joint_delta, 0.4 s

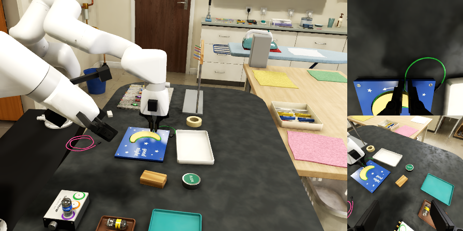R joints 22 -64 -21 161 -7 38 -17, 400 -298 1082, 64 30 -71, 42 -91 0, 89. L joints -86 -42 103 110 45 66 82, 510 72 885, 0 0 -100, 99 -13 0, 10. Camera 526 -903 1412, 5 89 -44, 100 -3 5

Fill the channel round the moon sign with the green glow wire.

L499502497493496508502501
